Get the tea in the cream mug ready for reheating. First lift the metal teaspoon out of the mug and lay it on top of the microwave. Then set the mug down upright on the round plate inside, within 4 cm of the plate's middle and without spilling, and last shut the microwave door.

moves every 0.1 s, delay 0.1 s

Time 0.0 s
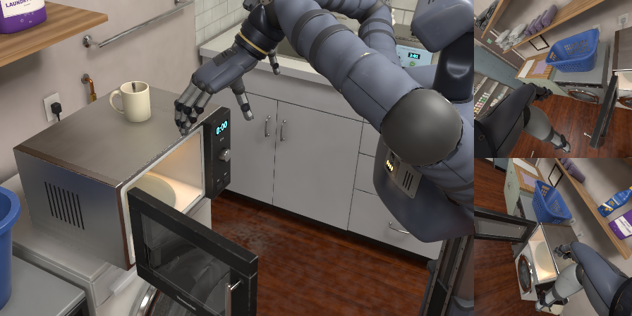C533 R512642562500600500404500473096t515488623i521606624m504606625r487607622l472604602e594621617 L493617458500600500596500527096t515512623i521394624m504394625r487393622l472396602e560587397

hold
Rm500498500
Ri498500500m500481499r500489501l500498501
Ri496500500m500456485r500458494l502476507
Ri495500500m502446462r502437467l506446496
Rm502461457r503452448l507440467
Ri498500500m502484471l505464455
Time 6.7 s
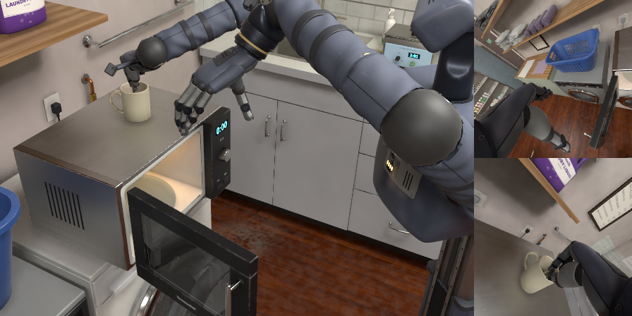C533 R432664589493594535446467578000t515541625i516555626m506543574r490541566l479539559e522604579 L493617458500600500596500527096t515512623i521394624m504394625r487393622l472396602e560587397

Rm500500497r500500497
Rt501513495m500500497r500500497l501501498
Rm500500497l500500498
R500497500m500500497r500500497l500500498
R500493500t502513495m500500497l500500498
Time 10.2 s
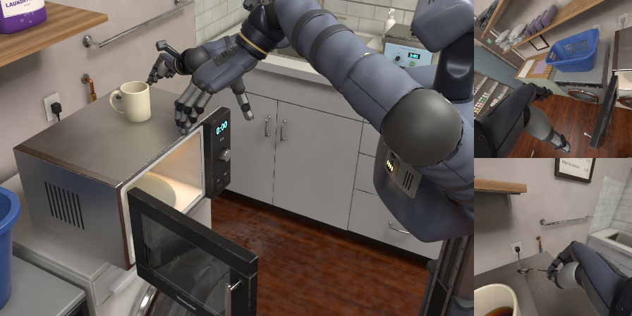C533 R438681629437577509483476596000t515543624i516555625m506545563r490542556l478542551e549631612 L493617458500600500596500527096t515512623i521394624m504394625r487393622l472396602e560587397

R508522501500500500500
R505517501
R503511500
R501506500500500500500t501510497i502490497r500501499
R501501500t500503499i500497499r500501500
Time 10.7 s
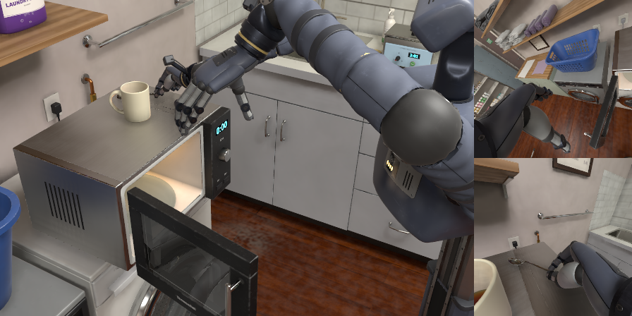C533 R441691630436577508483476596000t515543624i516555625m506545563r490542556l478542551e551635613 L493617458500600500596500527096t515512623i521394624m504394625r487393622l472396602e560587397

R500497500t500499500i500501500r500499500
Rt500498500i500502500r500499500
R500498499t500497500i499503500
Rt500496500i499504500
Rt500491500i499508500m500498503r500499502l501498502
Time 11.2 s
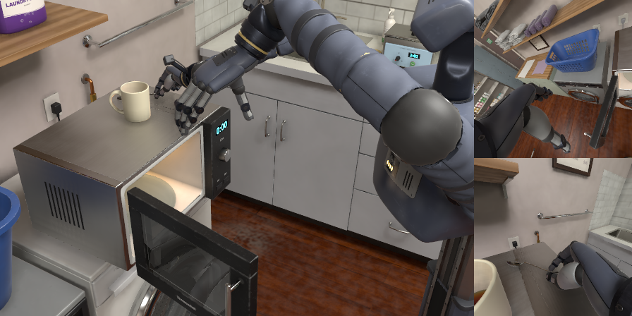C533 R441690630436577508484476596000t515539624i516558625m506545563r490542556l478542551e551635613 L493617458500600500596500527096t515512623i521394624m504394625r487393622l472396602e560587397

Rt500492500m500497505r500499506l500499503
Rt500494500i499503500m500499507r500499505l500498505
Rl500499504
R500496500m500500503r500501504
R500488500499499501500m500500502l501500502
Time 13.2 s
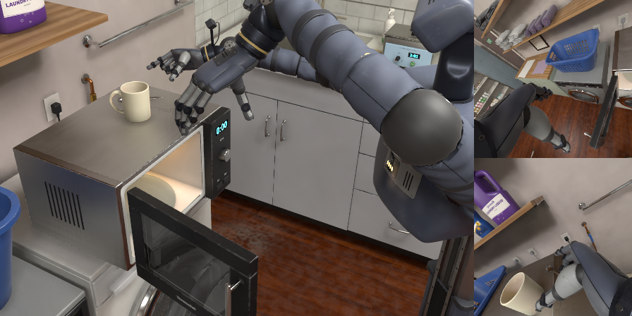C533 R445671627432532434431502572070t515488623i515602625m507544574r490540566l478540559e570665615 L493617458500600500596500527096t515512623i521394624m504394625r487393622l472396602e560587397

R498501499490486510500
R497503498490486509500
R495505495491487508500
R493507490493490507500
R491507487
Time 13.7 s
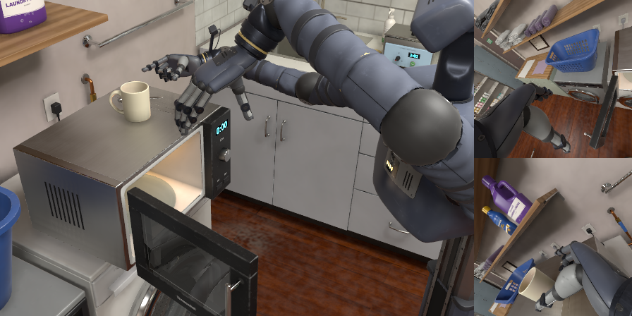C533 R444672625447508415415500553070t515488623i515602625m507544574r490540566l478540559e556674607 L493617458500600500596500527096t515512623i521394624m504394625r487393622l472396602e560587397

R493505489
R498502494500500500500
hold
hold
hold
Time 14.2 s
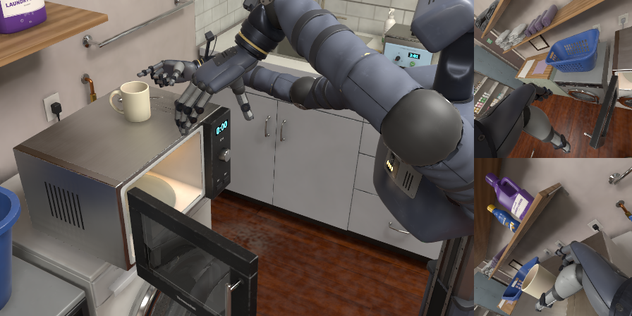C533 R442674621450505414414500551070t515488623i515602625m507544574r490540566l478540559e552677604 L493617458500600500596500527096t515512623i521394624m504394625r487393622l472396602e560587397

Ri501503499m500500501
Ri502503499m499501512r500500503l501499501
Ri504503499m498510532r499502527l502496513
Ri505503499m498539546r496527551l499509538
Rm498559535r497556549l493542546
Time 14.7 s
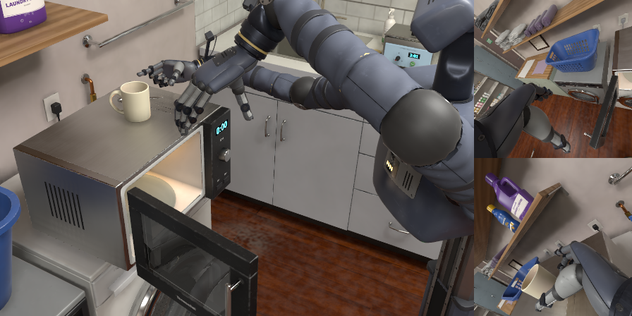C533 R442674621449505414414500551072t515488623i518602625m505548600r490539585l480536569e552677604 L493617458500600500596500527096t515512623i521394624m504394625r487393622l472396602e560587397

Rm500549515r498557525l491562527
Rr501534504l495549504
Rm500508499r501518498l499524494
Rm500503500l501508497
R498500497t500502500i500502499m500499500r500500499l500502499
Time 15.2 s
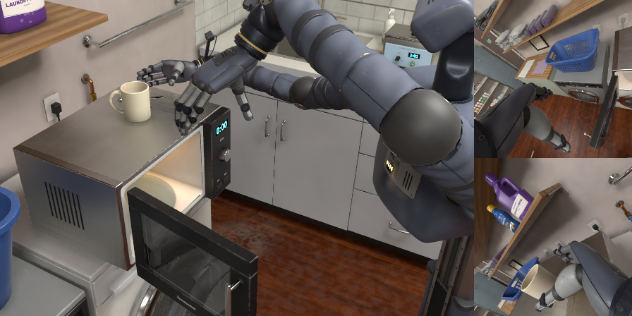C533 R442674621449505414414500551096t515488623i521601626m504606625r488604622l472600604e552677604 L493617458500600500596500527096t515512623i521394624m504394625r487393622l472396602e560587397

R495502491t500509503i500498501m500496501
R490504482t500504501i500501499m500496500r500498500l500501500
R485505474i500502499m500497500r500499500l500501500
R483504471
R484503473
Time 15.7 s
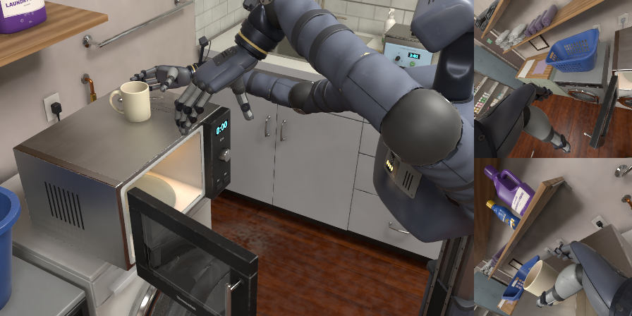C533 R437676612450505414414500551094t515493624i521601625m504602625r488602622l472602604e551679602 L493617458500600500596500527096t515512623i521394624m504394625r487393622l472396602e560587397

R486501476
R488501478
R490500482t500506500i500494500m500495500r500495500l500496502
R493500488
R496500493t500505500i500495500m500495500r500495500
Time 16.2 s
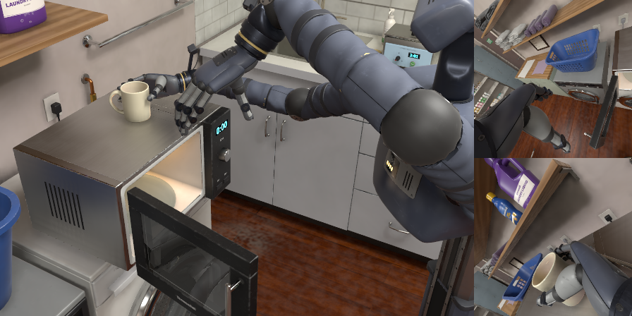C533 R430676601449505414414500551087t515496624i521597625m504598625r488599622l472599605e548683599 L493617458500600500596500527096t515512623i521394624m504394625r487393622l472396602e560587397

Rt500505500i500495500m500495500r500495500l500498501
Rt500506500i500495500m500495500r500495500
Rt500506500i500495500m500495500r500495500l501498501
Rt500501500i500495500m500495500r500495500l501497501
Ri501500500m500495500r500495500l500496501
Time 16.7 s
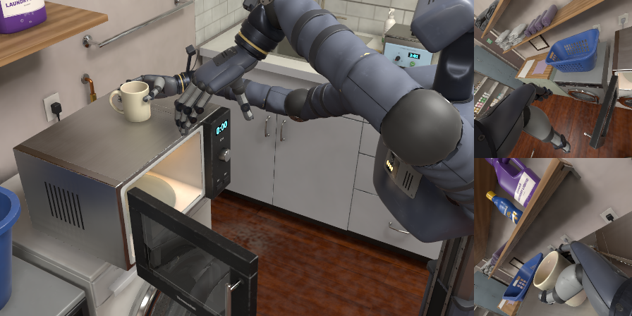C533 R429676599449505414414500551074t515502624i521591625m504591625r488591622l472596607e548683598 L493617458500600500596500527096t515512623i521394624m504394625r487393622l472396602e560587397

Rt500509501i500497501m500499500r500499500l500492502
Rt501523500i500491501m500497500r500499500l500494502
Rt501534497i500484500m500494500r500497500
Rt502535495i500483499m500492499r500496500l500497501
Rt501534496r500495500
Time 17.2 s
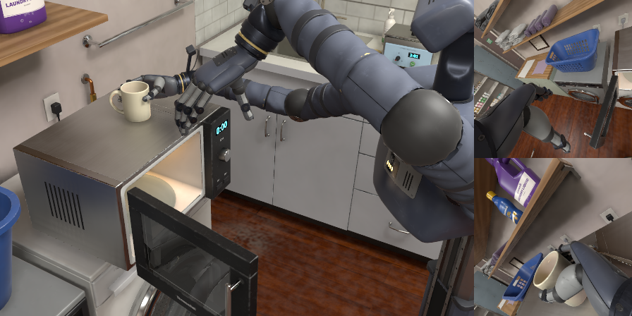C533 R429676600449505414414500551071t515504625i521590626m504590625r488590622l472589609e548683598 L493617458500600500596500527096t515512623i521394624m504394625r487393622l472396602e560587397

R500497500e502496504
R500494500
R501489500
R501484500
R501486499
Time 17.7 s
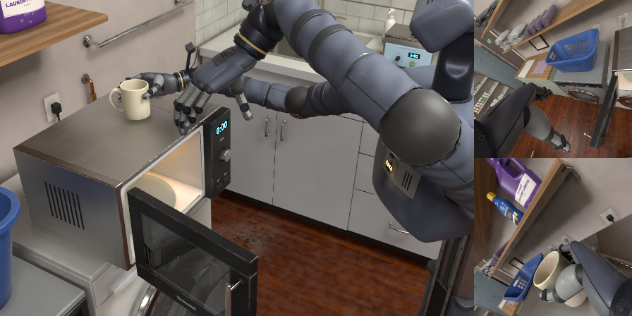C533 R429674600449505414414500551070t515504625i521589625m504590625r488590621l472589609e548682600 L493617458500600500596500527096t515512623i521394624m504394625r487393622l472396602e560587397

R501489499
R501494499
hold
hold
hold
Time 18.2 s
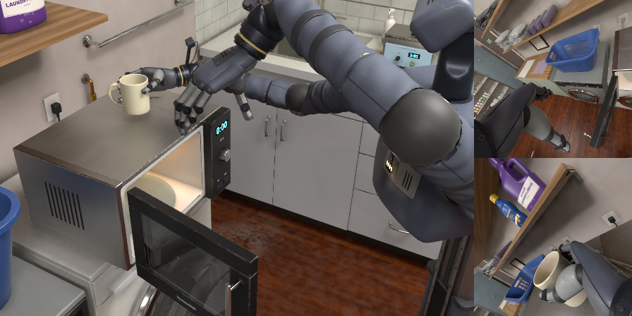C533 R429671600449505414414500551070t515504625i521589625m504590625r488590621l472589609e549680601 L493617458500600500596500527096t515512623i521394624m504394625r487393622l472396602e560587397

hold
hold
R502498499
hold
hold
